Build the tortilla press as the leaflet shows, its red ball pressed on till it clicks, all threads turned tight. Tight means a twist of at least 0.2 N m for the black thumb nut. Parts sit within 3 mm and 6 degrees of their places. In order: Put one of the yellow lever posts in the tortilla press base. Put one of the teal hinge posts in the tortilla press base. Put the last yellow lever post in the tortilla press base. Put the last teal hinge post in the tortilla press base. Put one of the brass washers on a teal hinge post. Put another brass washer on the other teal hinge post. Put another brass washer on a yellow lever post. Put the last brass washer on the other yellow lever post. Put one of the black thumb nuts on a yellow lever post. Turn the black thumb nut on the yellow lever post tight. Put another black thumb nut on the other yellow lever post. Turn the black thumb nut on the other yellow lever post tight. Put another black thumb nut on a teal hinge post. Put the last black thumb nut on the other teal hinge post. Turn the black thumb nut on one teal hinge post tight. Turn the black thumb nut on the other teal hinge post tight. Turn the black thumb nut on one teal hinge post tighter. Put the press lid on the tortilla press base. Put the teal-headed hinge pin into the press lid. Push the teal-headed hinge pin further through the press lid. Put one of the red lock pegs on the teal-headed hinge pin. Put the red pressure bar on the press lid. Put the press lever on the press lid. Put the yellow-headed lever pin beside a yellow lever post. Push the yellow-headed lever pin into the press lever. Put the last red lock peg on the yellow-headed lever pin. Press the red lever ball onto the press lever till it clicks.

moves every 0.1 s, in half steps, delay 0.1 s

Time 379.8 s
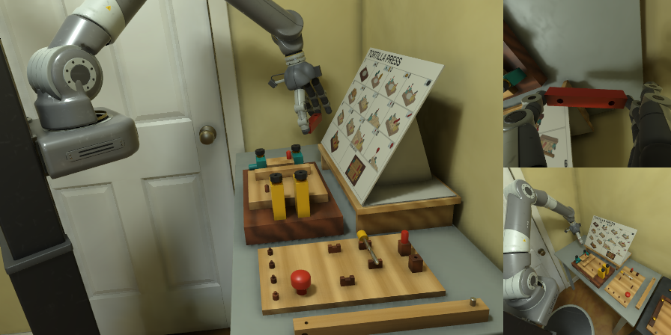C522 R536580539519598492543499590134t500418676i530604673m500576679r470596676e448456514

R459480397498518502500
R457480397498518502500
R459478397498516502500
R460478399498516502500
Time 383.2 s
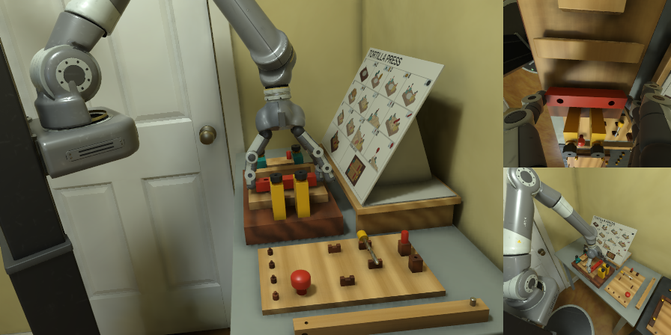C522 R511591458501598480600500502134t500418676i530605672m500576679r470596676e453448496

R500508500
R500504500
R500502500
hold
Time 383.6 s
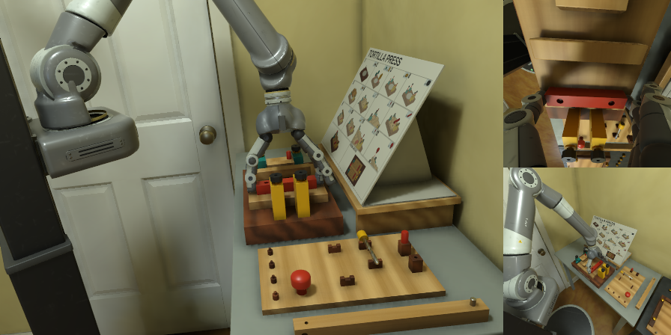C522 R511593458501598480600500502134t500418676i530605672m500576678r470596676e454448497

hold
Rt500509502i500502499m500487502r500499500
R500500500t500501500i500501500m500499500r500499500
R500498500t500499500m500501500r500501500
R500496500t500497500m500502500r500501500
R500486500t500496501m500503501
R500474500t500494501i500505497m500509501r500506497
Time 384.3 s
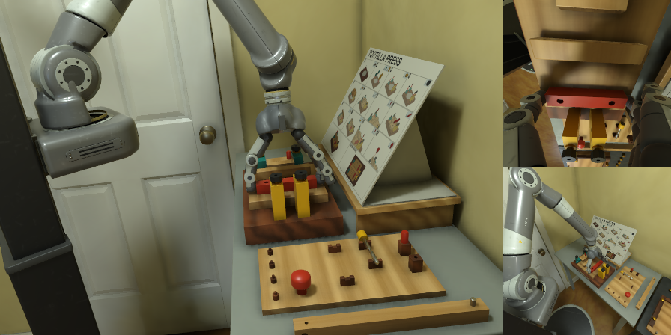C522 R511592458501598480600500502139t500416676i530604673m500579678r470596676e453447496

R498462500t500495500i500508495m500508500r500517490
R498454498t500498500i500514490
R500458500i500509493r500516490e472484502
R500470500r500513491
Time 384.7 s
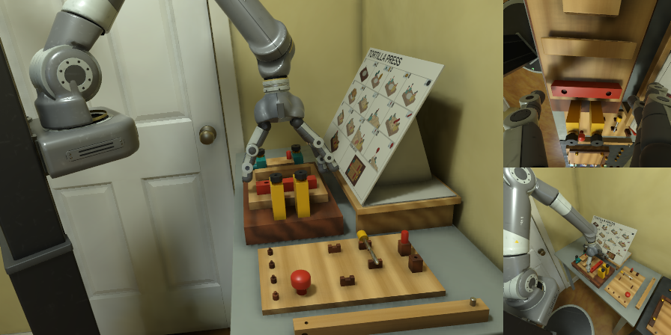C522 R511584458501598481600500502152t500411676i530611668m500587678r470609669e448444495

R500486502i500507494r500511491
R500496500t500499500i500508493r500507494
Ri500507494
hold
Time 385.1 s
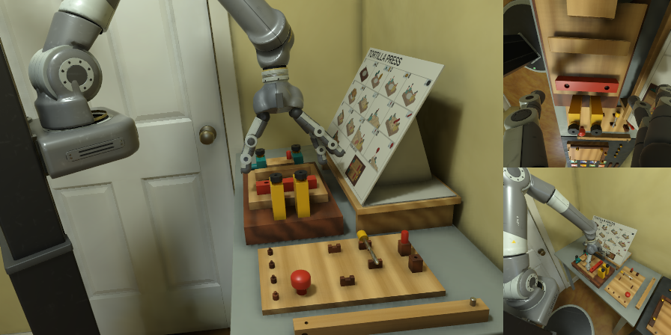C522 R511580458501598481600500502152t500411676i530620661m500587678r470622659e445442496

hold
Ri500496503m500501500r500496504
Rt500499500i500485511m500502500r500485511
Rt500498500i500474517m500503500r500475517
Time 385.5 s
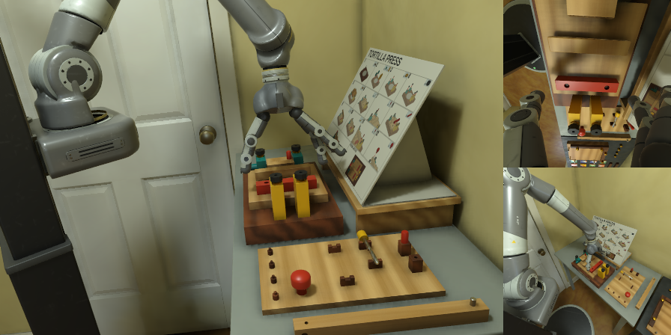C522 R511580458501598480600500502152t500410676i530619661m500588678r470620661e445442496

Rt500497500i500472517r500474516
Ri500479511r500479511
Ri500489505
hold
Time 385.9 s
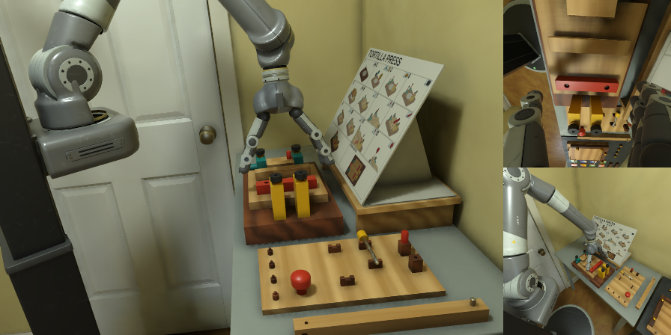C522 R511580458501598480600500502152t500407676i530592678m500590678r470593677e445442496

hold
R500480496t500505500i500495500m500496500r500495500
R499466486500506498500t500513500i500487500m500488500r500488500
R492476452504522496500t500511499i500488500r500488500
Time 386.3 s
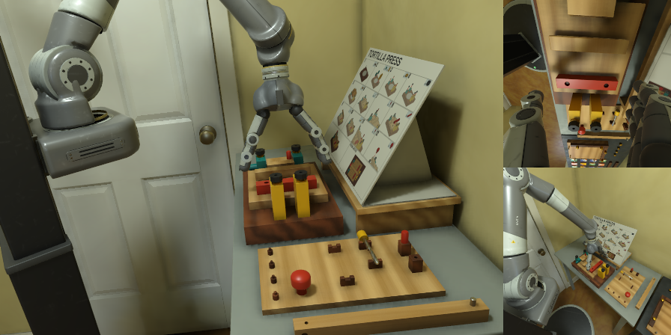C522 R511577457501598480600499502152t500410677i530588678m500588678r470588678e444441495

R485498415505540494500t500509499i500488500m500489500r500489500
R485516389507550491500t500507499i500488500m500489500r500489500
R484528379507554491500t500507500i500488500m500489500r500489500
R490530376507556491500t500507500i500488500m500489500r500489500
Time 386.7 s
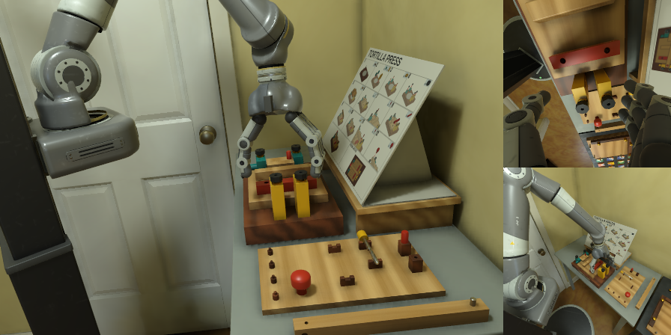C522 R507579434501599485594494466124t500423676i530569678m500571679r470570678e450441485

R498530376507558491500t500507500i500488500m500489500r500489500
R514530378507558493500t500508500i500488500m500489500r500489500
R526530381507556493500t500508499i500488500m500489500r500489500
R543528386505552494500t500509499i500488500m500489500r500489500
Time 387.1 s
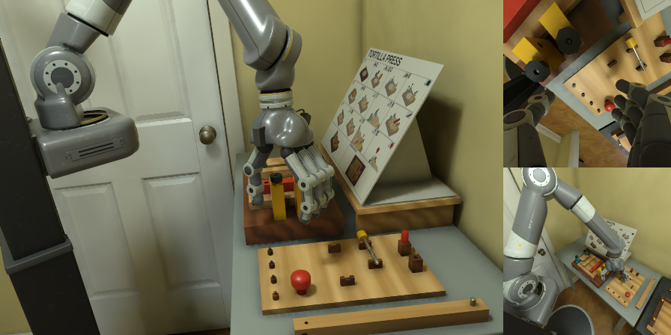C522 R510586407500600491569494428103t500431676i530555678m500558678r470557678e465450471

R557528391506550496500t500510500i500488500m500489500r500489500e576574444
R570526398506550496500t500510500i500488500m500489500r500488500
R578526403506548496500t500511500i500488500m500488500r500488500
R578524403506546496500t500511500i500488500m500488500r500488500
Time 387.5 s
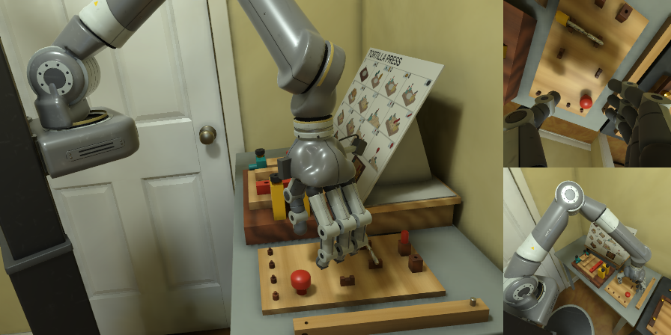C522 R524592384500600496537497407079t500442676i530541678m500545678r470544678e481468457

R576524405504544498500t500510500i500495500m500488500r500489500
R571526416504540498500t500511500i500495500m500494500r500494500
R562530431502534498500t500512500m500495500r500495500
R537534459500520496500t500512500
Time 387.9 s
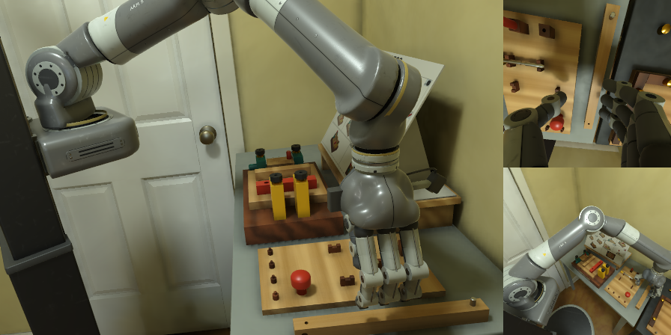C522 R538597367499600500509500400059t500452676i530535678m500535679r470535678e488484443

R513536489500508496500t500507500i500499500m500499500r500499500
R502520502t500503499i500497499m500497499r500497499
Rt500504500i500499500m500499500r500499500
Rt500504499i500498499m500498499r500498499
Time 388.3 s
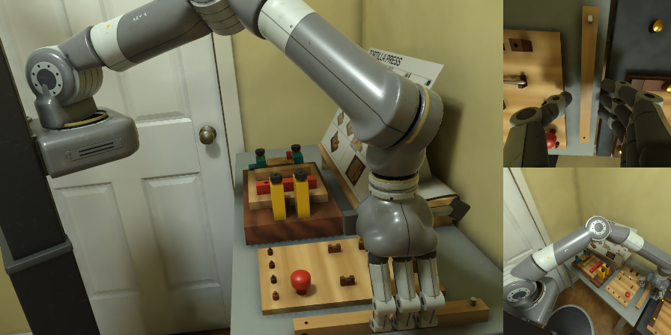C522 R541603363500600500502500400048t500461676i530532678m500532678r470532678e490493437

R500500502t500510498i500496499m500496499r500496499
Rt500502500i500500501m500499500r500500499
Rt500501501i500502501m500502501r500502501
Rm500503501r500503501
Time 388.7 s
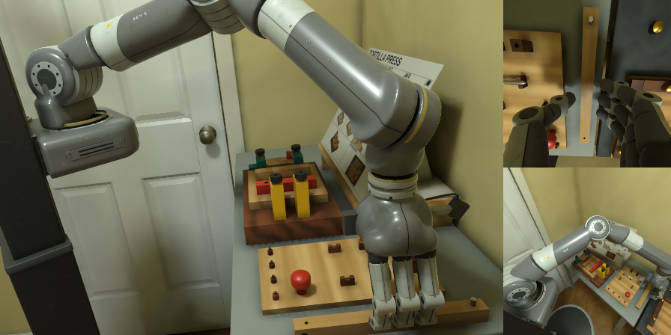C522 R541603364500600500503500400041t500466675i530531678m500531678r470531677e490493437

Rm500502500
hold
hold
R500512500t500506500i500495500m500495500r500495500
R500524500
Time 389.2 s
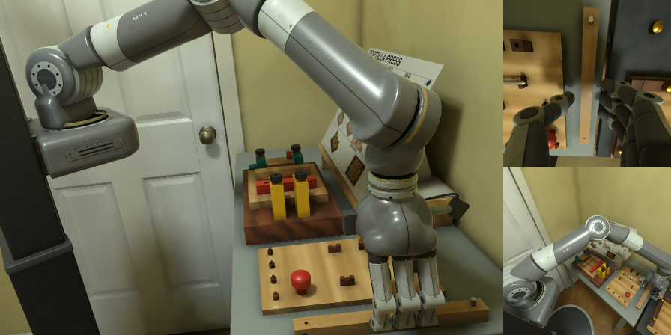C522 R541604364500600500503500400042t500466676i530532678m500532678r470532678e490493437

R498530500t500506500i500495500m500495500r500495500
R498526500t500506500i500495500m500495500r500495500
R498516500t500506500i500495500m500495500r500495500
R500504500t500506500i500495500m500495500r500495500
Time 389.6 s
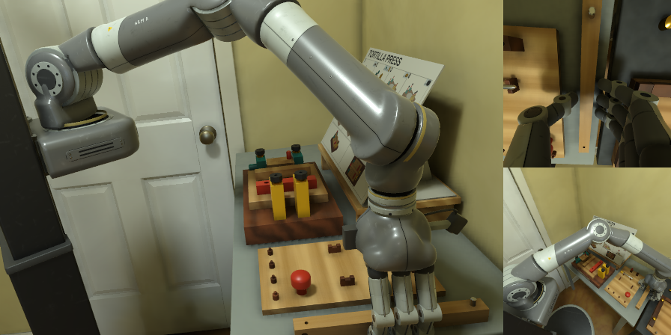C522 R540610364500600500503500400029t500473676i530525678m500525678r470525678e490496436

Rt500506500i500495500m500495500r500495500
Rt500501500i500495500m500495500r500495500
Ri500494500m500495500r500495500
Rt500505498i500498499m500499499r500498499
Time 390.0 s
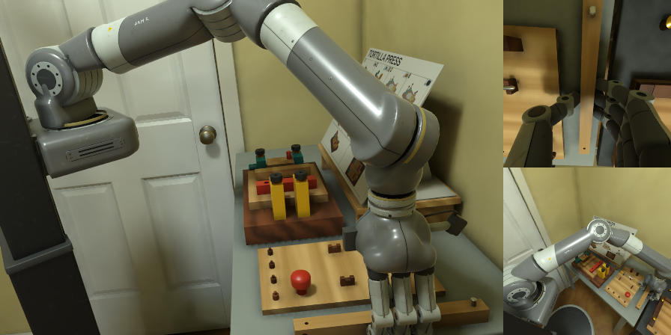C522 R541610364500600500503500400022t500476677i530521679m500521678r470521678e490496436

Rt500514495i500496498m500497498r500496498
Rt500521492i500494497m500494497r500493497
Rt500521492i500491497m500491497r500491497
Rt500519492i500490496m500490497
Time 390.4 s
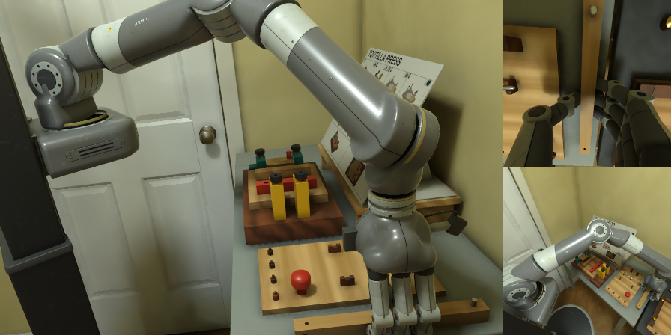C522 R541610364500600500503500400018t500479675i530521678m500521678r470521678e490496436

Rr500490497
Rt500518493i500489496
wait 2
R500482502500498500500
R497464506500496500500e497478516
R488444527500488500500
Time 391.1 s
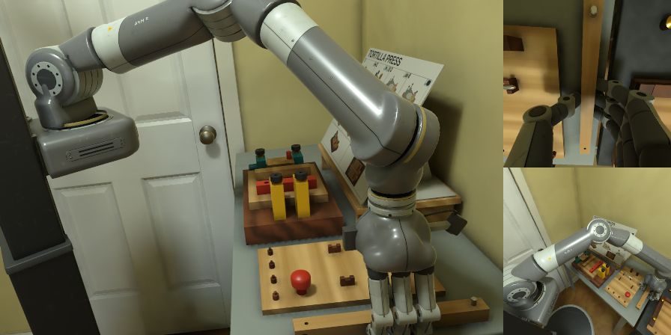C522 R541608364500600500503500400018t500479675i530521678m500521678r470521678e490495437

R478434550500478500500
R468428569500470500500
R460428580500464502500
R459426584500460502500
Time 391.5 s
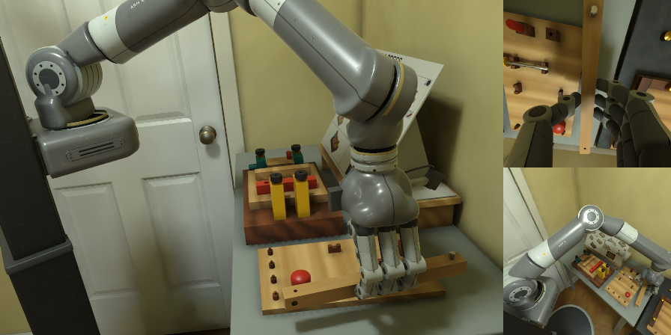C522 R535593376501600500522500402018t500479675i530521678m500521678r470521678e485475450

R459428588500460502500
R459434592500460502500
R462440595502458502500
R464448599502454502500
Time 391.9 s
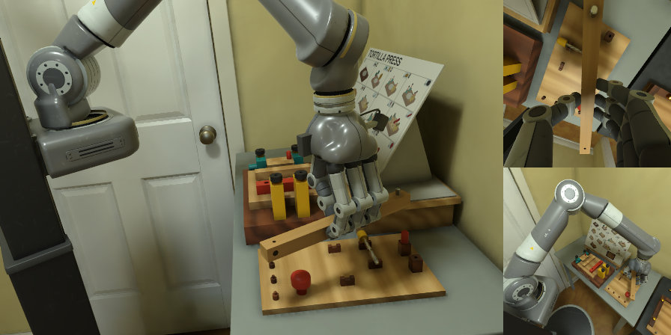C522 R526578395502600500550499414018t500479675i530521678m500521678r470521678e471455463

R465458605500452504500
R469472611500452504500e436450549
R473482615500452502500e439460543
R476490616500452502500r500489496
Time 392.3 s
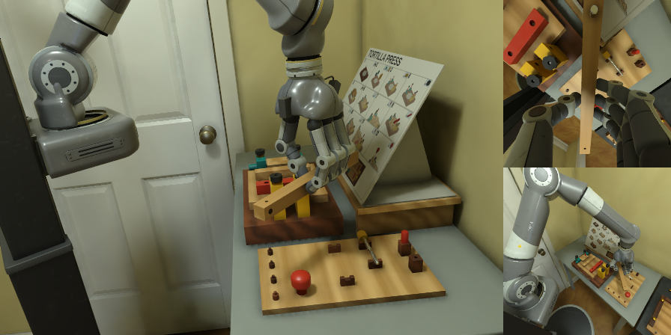C522 R520570415501600500575499434018t500479675i530521678m500521678r470521678e460445471

R475492614500452502500
R477496616502454502500
R479500616502456502500
R481504616500458502500
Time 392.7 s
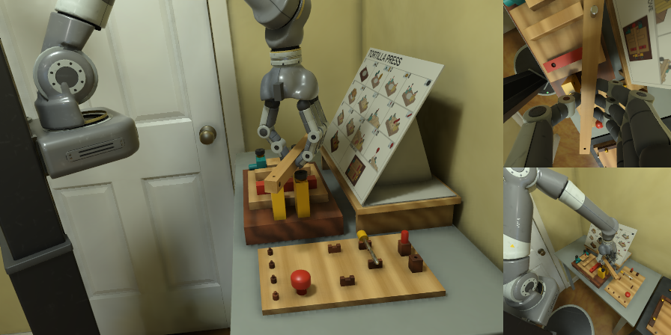C522 R514569444500600500595500469018t500479675i530521678m500521678r470521678e445436479

R483506614500462500500
R487508607502466500500
R489510591502470502500
R495520557502482502500
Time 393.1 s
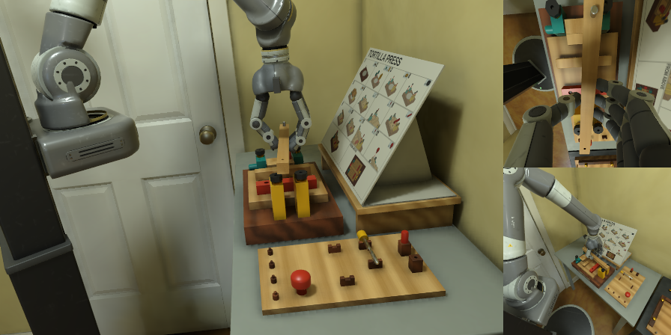C522 R511571469500600500600500497018t500479675i530521678m500521678r470521678e439435484

R498528524502494500500
R498520504
R500506498500500500500
hold
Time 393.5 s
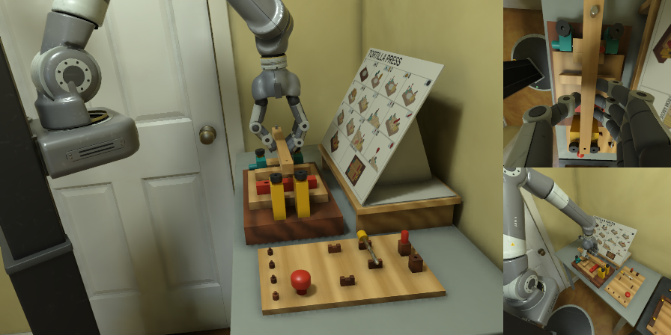C522 R510575474500600500600500503018t500479675i530521678m500521678r470521678e441436486

hold
hold
hold
hold
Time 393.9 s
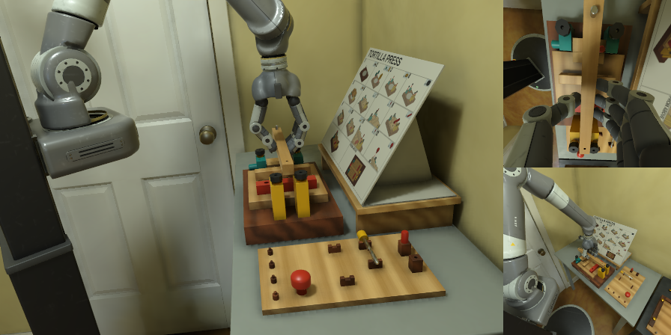C522 R510575474500600500600500503018t500479675i530521678m500521678r470521678e441436486

hold
R498502500
R498506500500500498500
R498510500500500496500
R498510500500500496500
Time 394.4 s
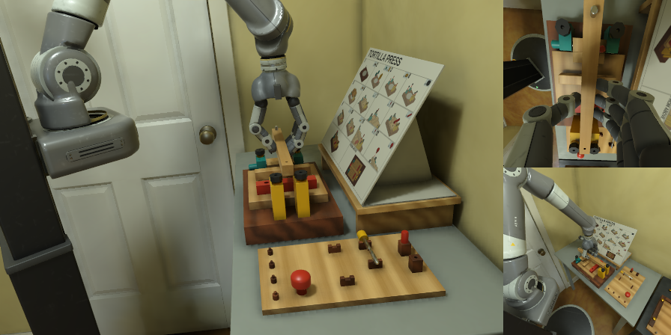C522 R510576474500600500600500503018t500479675i530521678m500521678r470521678e441436486

R496508500500500496500
R496508500
R498506500
hold
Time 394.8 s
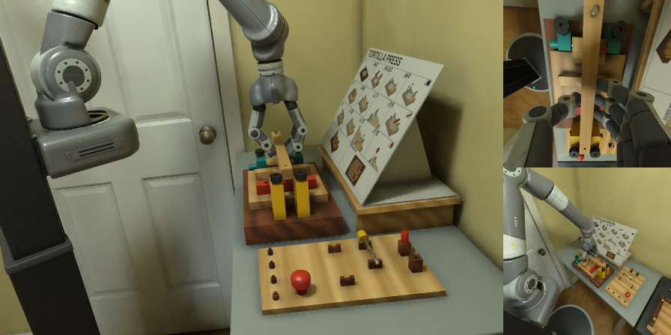C522 R510578474503600500600497503018t500479675i530521678m500521678r470521678e441436486

R504502500
hold
R502502500
R500504500
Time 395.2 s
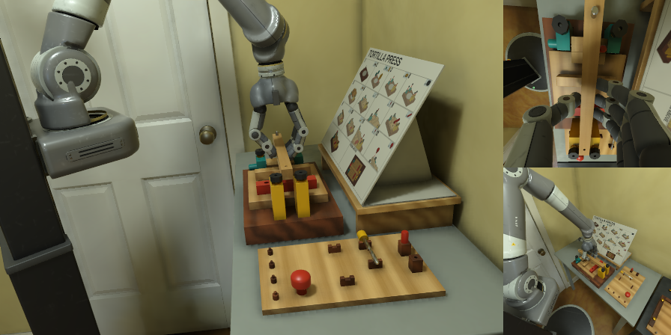C522 R510579474503600500600497503018t500479675i530521678m500521678r470521678e442437486

R498506500
R498510500
R498510500
R500510498
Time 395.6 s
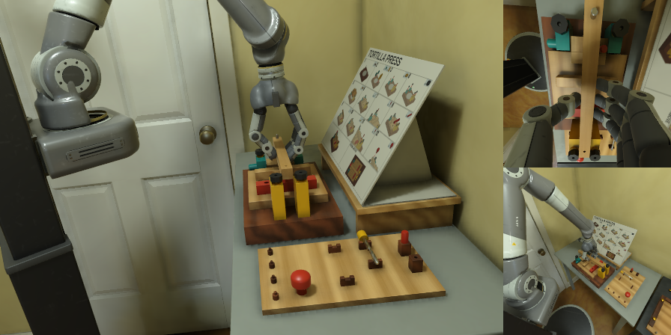C522 R510580474503600499600497503018t500479675i530521678m500521678r470521678e443438487

R500510498
R500512500
R500512500
R500510500
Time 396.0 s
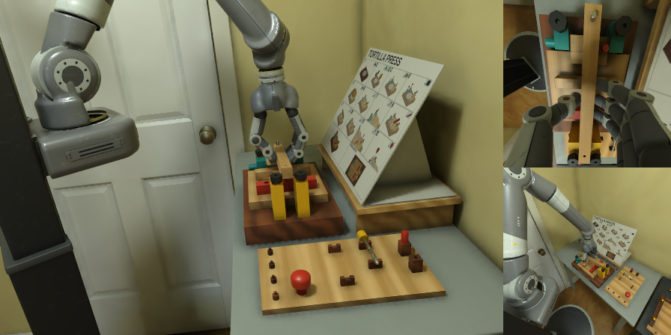C522 R510583474503600499600497503018t500479675i530521678m500521678r470520677e445439488

R500510500
R500500500
R500498500t500517494
hold
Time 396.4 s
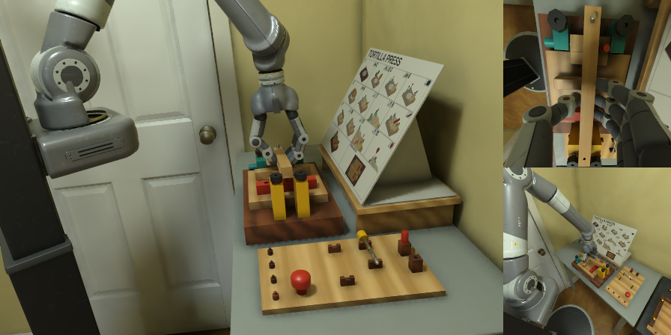C522 R510583474503600499600497503018t500479675i530521678m500521678r470520678e445439487

hold
hold
hold
R500498498502500500500
hold
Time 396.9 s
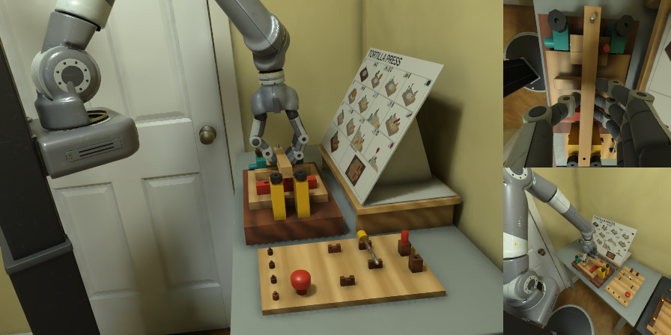C522 R510583474503600500600497503018t500479676i530521678m500521678r470520677e445439487

hold
hold
R498500500
R498500502
hold
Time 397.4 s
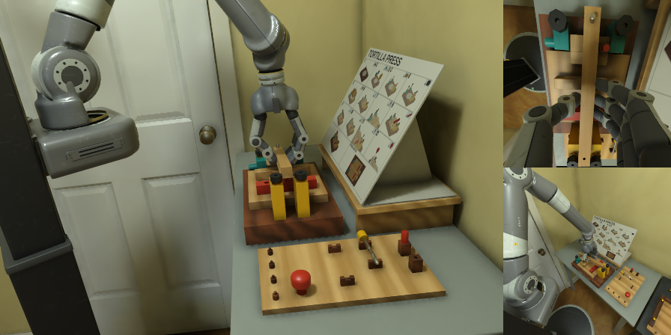C522 R510583474503600500600497503018t500479676i530521678m500521678r470520677e445439487

R502500504502500500500
hold
R502500500
R502500498
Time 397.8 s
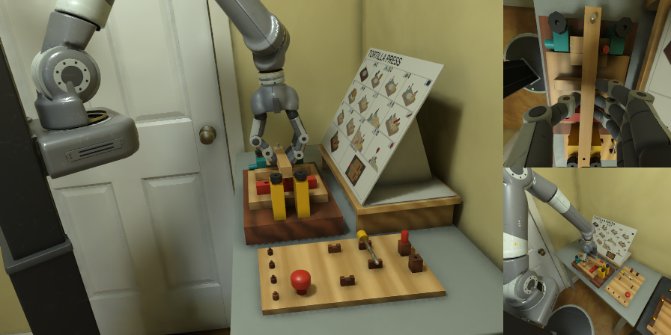C522 R510583475503600501600497503018t500479676i530521678m500521678r470520677e445439487

R502500498
R502500498
R500500496
hold
